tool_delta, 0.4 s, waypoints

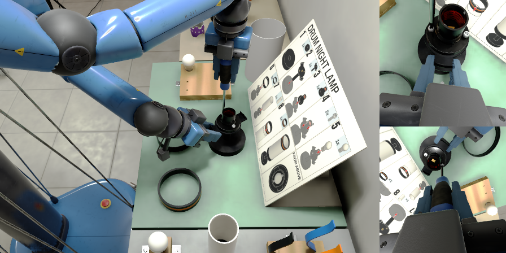R 62 508 562, -2 100 -1, -96 -2 27, 30. L 28 673 513, 61 71 36, 50 0 -87, 28. Base. Camera 1554, -4 78 62, 100 5 0

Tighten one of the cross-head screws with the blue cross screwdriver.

R500500495501501500491 L500500500500500500472 B500500500
